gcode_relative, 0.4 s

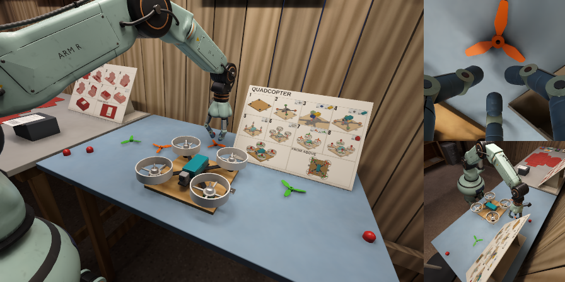R 593 -168 63, 0 0 -100, 26 -97 1, 26, tips 0 -21 147, 18 10 146, -18 10 147. Base. Camera -109 -419 406, 83 33 -45, 40 -92 7

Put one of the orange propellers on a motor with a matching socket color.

G91 G1 X18.6 Y13.6 Z-17.8 A-0.1 B0.5 C-5.3 S27.4
